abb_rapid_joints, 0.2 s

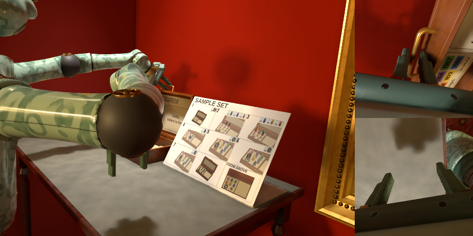R joints 105 65 -83 135 -123 118 -65, 383 -254 938, 0 0 -100, -100 -9 0, 79. L joints 116 22 -102 38 -115 51 -73, 851 299 1083, 83 7 -56, -55 -6 -83, 18. Torso joints 226. Base. Camera 86 -869 1200, 57 80 -19, 82 -57 5
T_ROB_R: MoveAbsJ [105.4,65.2,-82.8,134.8,-122.7,118.4,-65.1], vmax, fine, tool0;
T_ROB_R: g_MoveTo 78.7;
T_ROB_L: MoveAbsJ [116.3,22.0,-101.7,38.0,-115.3,50.9,-72.9], vmax, fine, tool0;
T_ROB_L: g_MoveTo 18.5;
Set_torso [225.6];
Set_base [0.0,0.0,0.0];

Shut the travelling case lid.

T_ROB_L: MoveAbsJ [116.3,22.0,-101.8,38.0,-115.3,51.0,-72.9], vmax, fine, tool0;
T_ROB_L: g_MoveTo 12.5;
Set_base [0.0,-0.1,0.0];
